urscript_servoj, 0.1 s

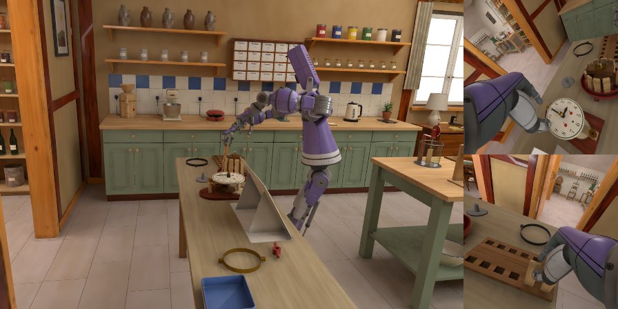R joints 70 48 -70 57 113 -44 -28, 574 -280 121, -7 34 -94, 92 38 6, 10, tips 15 29 124, 15 65 125, 7 43 74, -10 40 66. L joints 47 107 -30 115 105 -54 1, 374 400 373, 0 0 -100, -96 26 0, 21, tips 15 -22 124, 15 -72 125, 6 -43 74, -10 -40 66. Torso joints 526. Base. Camera 167 2263 779, 14 -95 -27, -99 -16 5
servoj([1.2200, 0.8380, -1.2271, 0.9977, 1.9647, -0.7726, -0.4972]) # right
rq_move(229) # right
set_thumb([0.015, 0.029, 0.124]) # right
set_index([0.015, 0.065, 0.125]) # right
set_middle([0.007, 0.043, 0.074]) # right
set_ring([-0.010, 0.040, 0.066]) # right
servoj([0.8162, 1.8614, -0.5164, 2.0079, 1.8319, -0.9435, 0.0163]) # left
rq_move(199) # left
set_thumb([0.015, -0.022, 0.124]) # left
set_index([0.015, -0.072, 0.125]) # left
set_middle([0.006, -0.043, 0.074]) # left
set_ring([-0.010, -0.040, 0.066]) # left
set_torso([0.526])
set_base([0.000, 0.000, 0.0000])

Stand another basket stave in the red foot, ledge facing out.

servoj([1.2191, 0.8374, -1.2269, 0.9968, 1.9644, -0.7722, -0.4981]) # right
rq_move(231) # right
set_thumb([0.015, 0.031, 0.124]) # right
set_index([0.015, 0.062, 0.125]) # right
set_middle([0.006, 0.044, 0.074]) # right
set_ring([-0.010, 0.041, 0.065]) # right
rq_move(198) # left
set_thumb([0.015, -0.021, 0.124]) # left
set_middle([0.006, -0.044, 0.074]) # left
set_ring([-0.010, -0.040, 0.065]) # left
